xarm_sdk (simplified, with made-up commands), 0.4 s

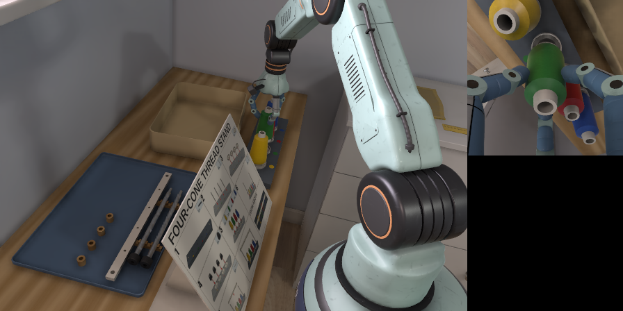R 262 -524 156, -2 1 -100, 47 -88 -1, 38, tips 0 -27 147, 24 14 146, -23 14 146. Base. Camera 185 462 751, 13 -78 -61, -96 -24 10
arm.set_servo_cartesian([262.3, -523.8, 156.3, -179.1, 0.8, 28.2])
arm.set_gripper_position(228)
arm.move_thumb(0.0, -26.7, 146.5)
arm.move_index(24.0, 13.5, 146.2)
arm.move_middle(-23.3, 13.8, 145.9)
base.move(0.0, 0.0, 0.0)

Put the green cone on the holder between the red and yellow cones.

arm.set_servo_cartesian([262.4, -524.5, 118.2, -179.3, 0.8, 28.2])
arm.set_gripper_position(139)
arm.move_thumb(0.0, -16.6, 142.9)
arm.move_index(10.9, 5.5, 140.4)
arm.move_middle(-10.8, 6.0, 140.8)
base.move(0.0, 0.1, 0.0)
